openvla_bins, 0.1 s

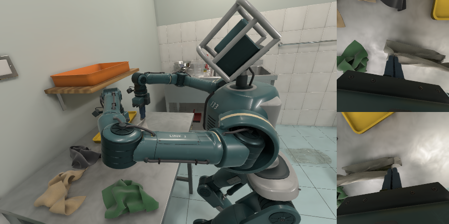R -142 21 879, 1 90 44, 35 -42 84, 2. L -210 125 693, 2 89 45, 35 -43 83, 2. Base. Camera 1330, -10 -90 -42

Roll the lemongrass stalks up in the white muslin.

124 130 131 128 127 130 7 124 129 130 129 127 130 7 128 128 128
